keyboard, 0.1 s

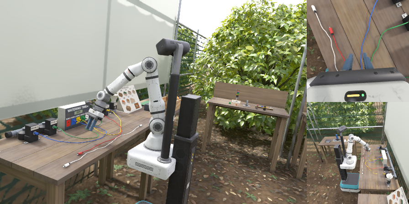R -362 518 1421, -29 91 -30, -73 -1 68, 30. Base. Camera 620, 2 21 98, 99 -11 0

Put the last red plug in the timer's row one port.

> d1 f3 s27 q3
